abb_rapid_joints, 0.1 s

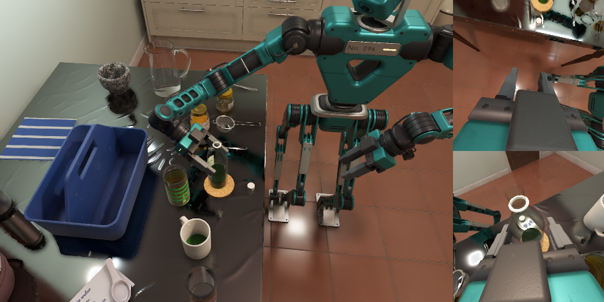R joints 1 52 27 81 107 -101 -80, 387 -433 125, 30 81 -50, 94 -34 0, 76. L joints 97 24 -100 103 -75 46 163, 415 -70 174, 0 -59 -81, -100 0 0, 45. Torso joints 133. Camera 977 -349 874, -64 -6 -76, -10 100 0
T_ROB_R: MoveAbsJ [0.6,51.6,26.5,80.5,107.5,-101.1,-79.5], vmax, fine, tool0;
T_ROB_R: g_MoveTo 75.7;
T_ROB_L: MoveAbsJ [97.5,24.2,-100.4,102.8,-74.7,46.4,162.8], vmax, fine, tool0;
T_ROB_L: g_MoveTo 45.3;
Set_torso [133.3];

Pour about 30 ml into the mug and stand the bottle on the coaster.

T_ROB_R: MoveAbsJ [0.5,51.6,26.6,80.6,107.4,-101.0,-79.5], vmax, fine, tool0;
T_ROB_R: g_MoveTo 87.9;
